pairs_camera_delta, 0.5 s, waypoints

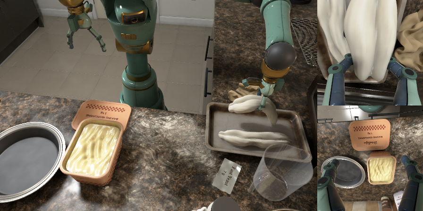R -189 -155 613, 2 67 74, 98 12 -13, 80, tips 0 -46 97, 0 45 97. L 297 -3 687, 2 67 74, 18 -73 66, 21, tips 0 17 97, 0 -14 98. Camera 612, -2 -67 -74

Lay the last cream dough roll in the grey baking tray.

R: position x=+0 y=+0 z=+0 rotation rx=-0.1 ry=+0.0 rz=+0.0 grip=-13 thumb thumb_x=+0 thumb_y=+7 thumb_z=+0 index index_x=+0 index_y=-7 index_z=+0 | L: position x=+2 y=+44 z=+48 rotation rx=+0.2 ry=+0.0 rz=+0.0 grip=-15 thumb thumb_x=+0 thumb_y=-1 thumb_z=+0 index index_x=+0 index_y=+2 index_z=-1
